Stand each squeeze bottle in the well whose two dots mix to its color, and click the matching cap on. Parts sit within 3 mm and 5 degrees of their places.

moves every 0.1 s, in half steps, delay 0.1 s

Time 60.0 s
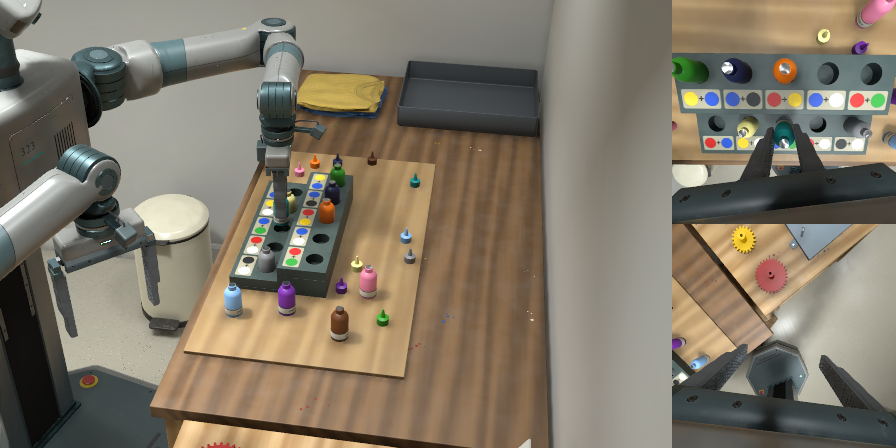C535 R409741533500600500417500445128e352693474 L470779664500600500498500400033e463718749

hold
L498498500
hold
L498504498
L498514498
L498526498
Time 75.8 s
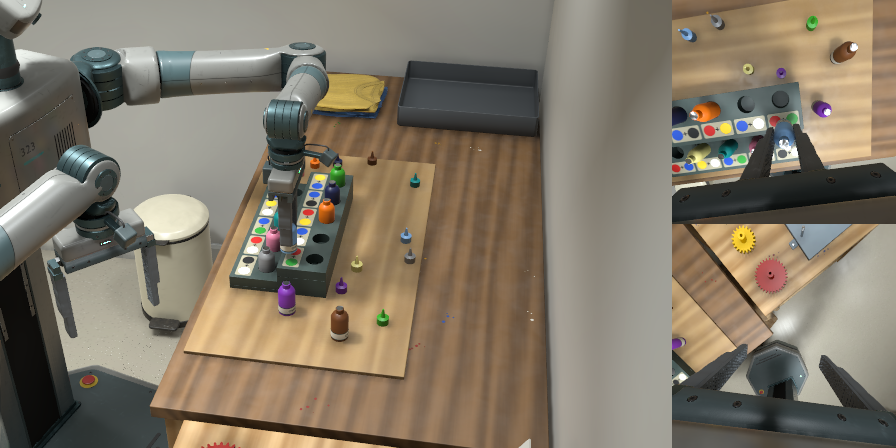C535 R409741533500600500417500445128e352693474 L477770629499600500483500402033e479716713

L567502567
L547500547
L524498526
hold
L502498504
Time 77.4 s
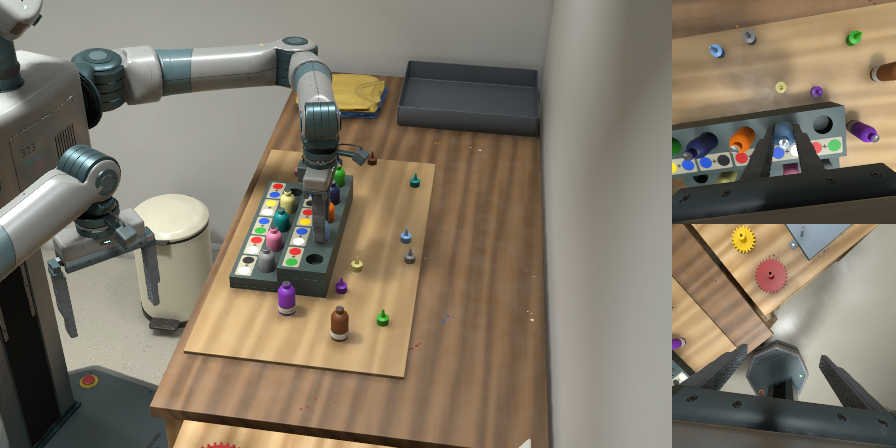C535 R409741533500600500417500445128e352693474 L491779642500600500483500402033e475720725

hold
hold
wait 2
L498488500
L498474500
L498446500
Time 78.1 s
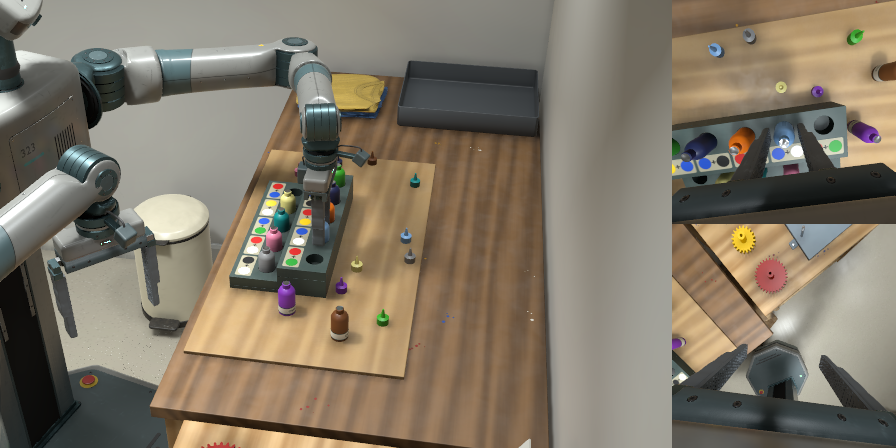C535 R409741533500600500417500445128e352693474 L491779642500600500483500401048e475720725

L498426498
L501422482
L505434460
L509462426e526478424
L515488401500500500504e529488400
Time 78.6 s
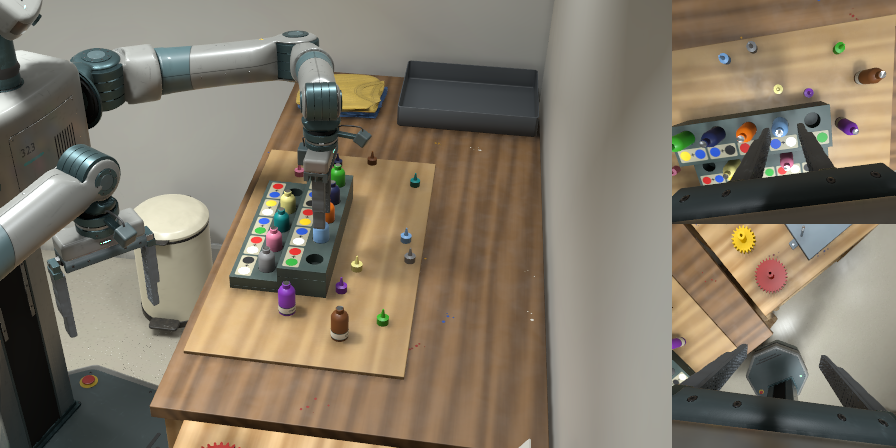C535 R409741534500600500417500445128e352693474 L492766639500600500483500401048e477714722

L517510381
L517522373
L517526371
L517528371
L519530371
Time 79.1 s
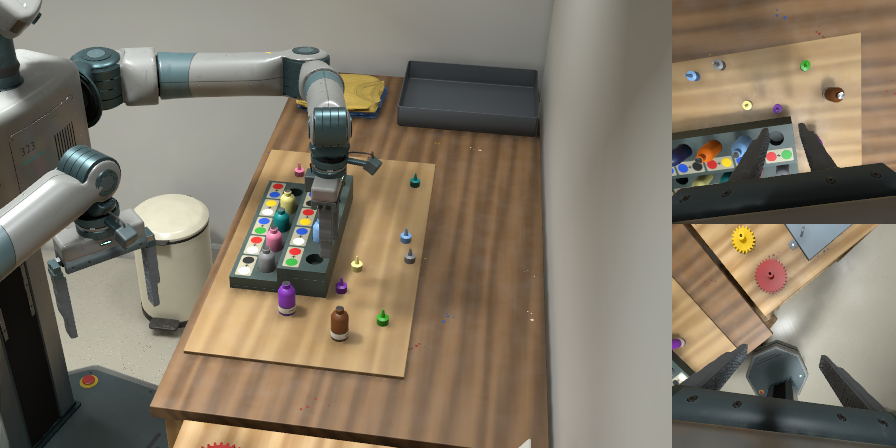C535 R409741533500600500417500445128e352692474 L496769615499600500483500401052e482714700

L517530373498500498503
L517528381
L516524393e490508391
L512518419e490504413
L508512444e492498437
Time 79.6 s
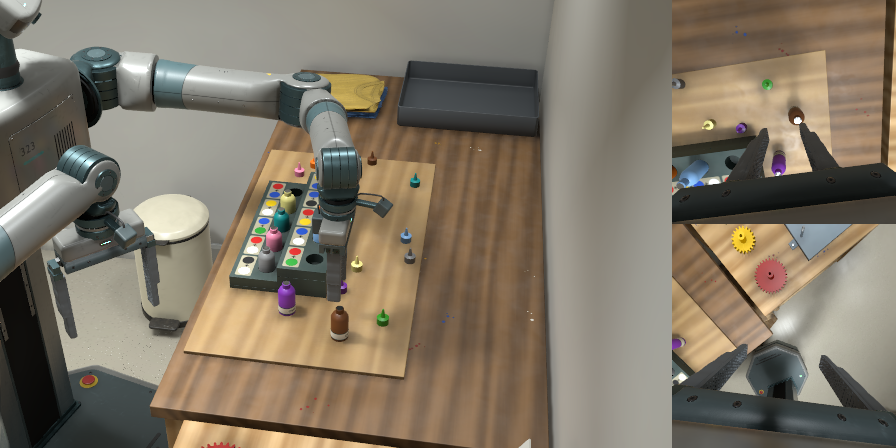C535 R409741533500600500417500445128e352692474 L499775588500600500483500401055e482716671

L504508470
hold
hold
hold
hold
L500510502
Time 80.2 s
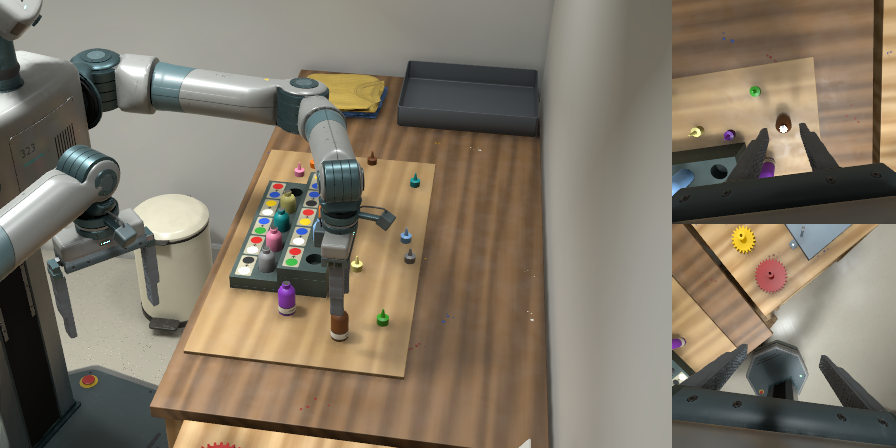C535 R409741533500600500417500445128e352693474 L500776584500600500483500401055e481716668

L500526502
L500554502
L498572502
L498572504
L498558504
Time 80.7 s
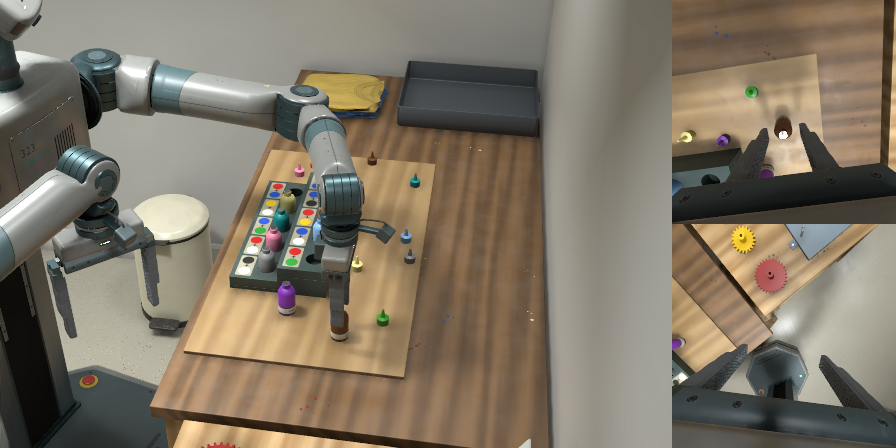C535 R409741533500600500417500445128e352693474 L500785584500600500483500401055e481720668

L498534502
hold
hold
L500498502500500500476
hold
hold
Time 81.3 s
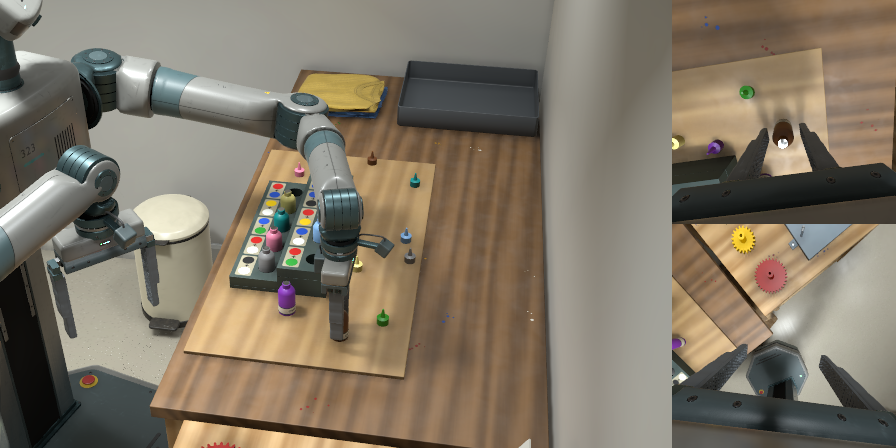C535 R409741533500600500417500445128e352693474 L500791584500600500483500401055e480725668

hold
hold
hold
hold
hold
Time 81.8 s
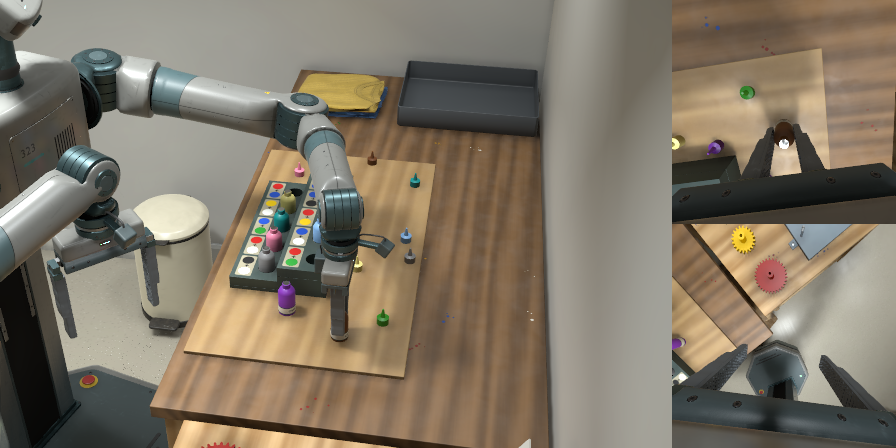C535 R409741533500600500417500445128e352693474 L500791584500600500483500401033e480725668

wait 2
L498488504
L498476506
L495452516
L490432531
L482422559
L474422584e512458581
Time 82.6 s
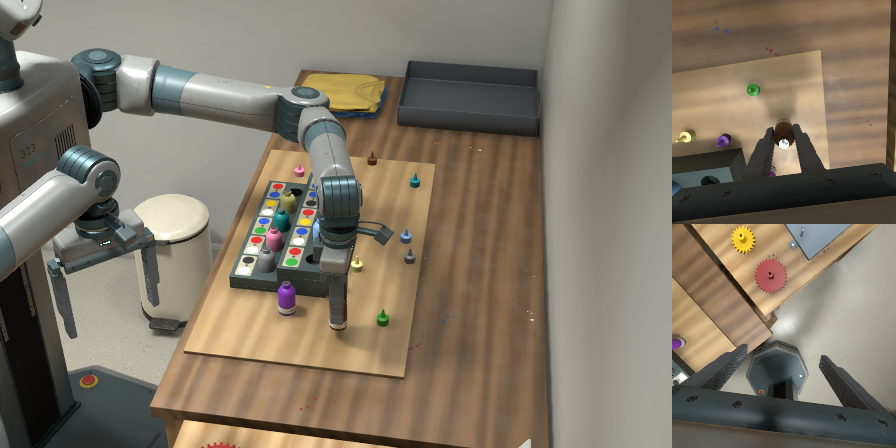C535 R409741533500600500417500445128e352693474 L499783587500600500483500401033e481722669

L468430604e509466599
L464440616e506472609
L461452622e500484614
L461460622e496484612
Re504498500 L464472614
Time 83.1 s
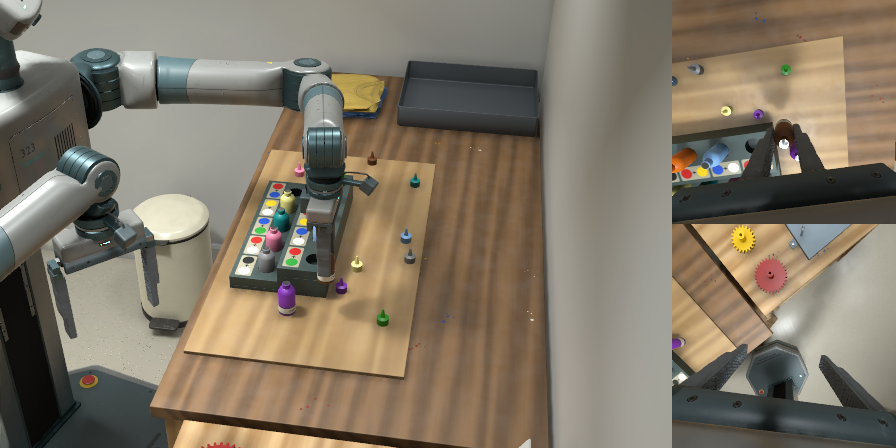C535 R409741533500600500417500445128e352693474 L493771608501600499483500401033e483715689

L467486602e487498593
L477502575
L485514547
L492516522
hold
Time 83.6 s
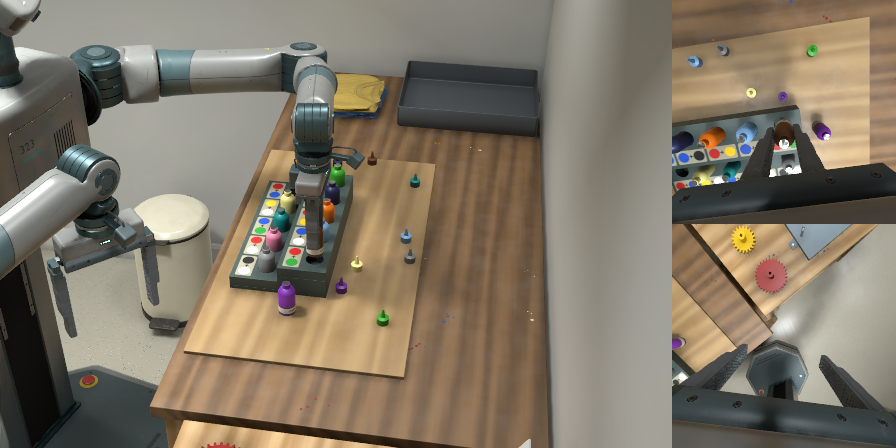C535 R409741533500600500417500445128e352692474 L488770624500600500483500401033e480715708

hold
hold
hold
L498508502
L498520502
L498532504
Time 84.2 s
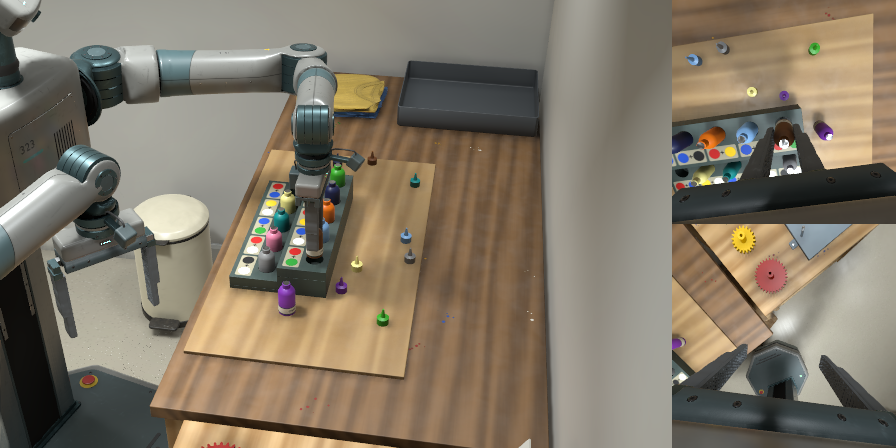C535 R409741533500600500417500445128e352692474 L488772624500600500483500401033e480716708

L498538504
L498536502
L498530502
L498520500
L500510502500500500515
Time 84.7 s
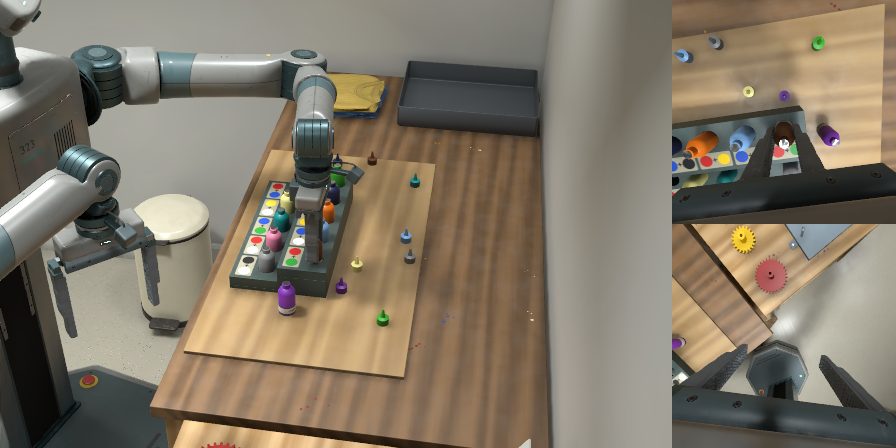C535 R409741533500600500417500445128e352692474 L488778624500600500483500401033e480719709

hold
hold
L498498502
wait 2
L498486500
L498468500
L496438496
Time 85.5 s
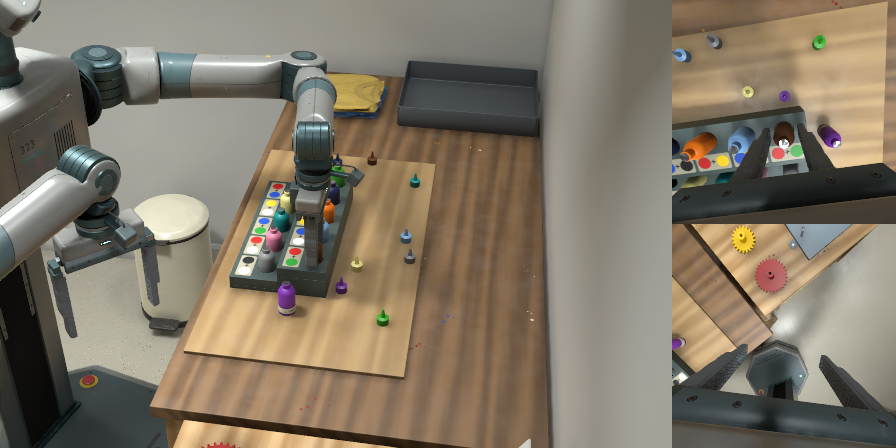C535 R409741533500600500417500445128e352692474 L488779625500600500483500401048e480720709

L491412489
L482408475
L471422458500500500506
L456468439
L447514422e510506420
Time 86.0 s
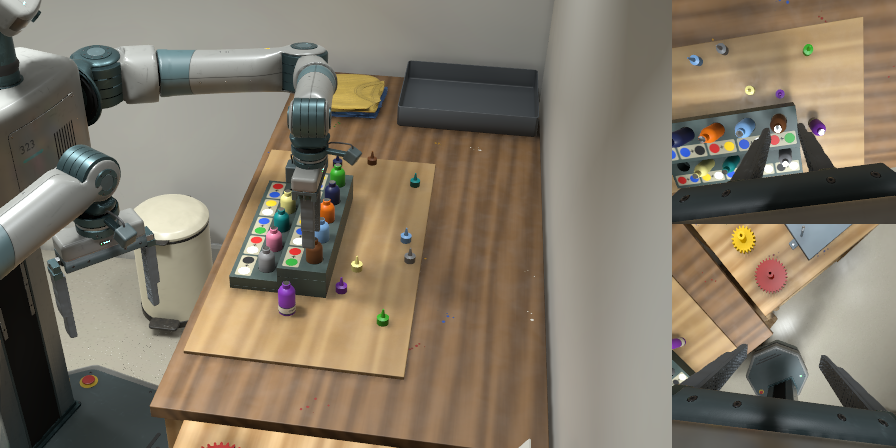C535 R409741533500600500417500445128e352692474 L486765621500600500483500401053e481713705

L444550418e508522420
L447566422
L460562441
L473548464
L485528483
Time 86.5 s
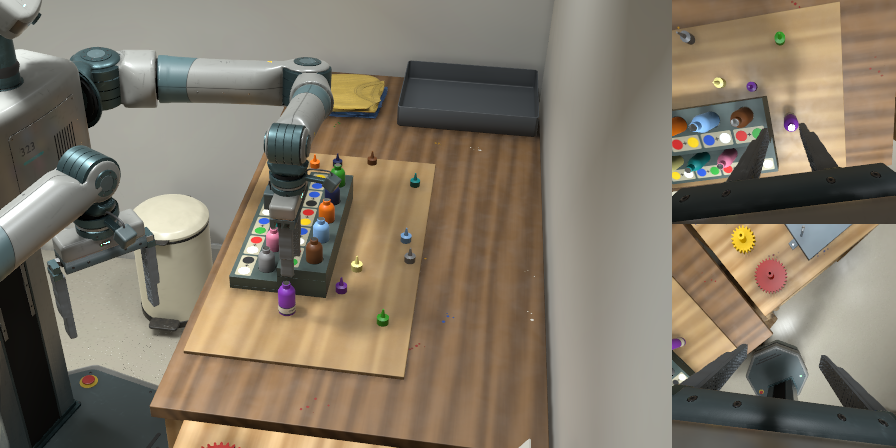C535 R409741533500600500417500445128e352692474 L476772606500600501483501401054e483716689

hold
L498504500
hold
hold
hold
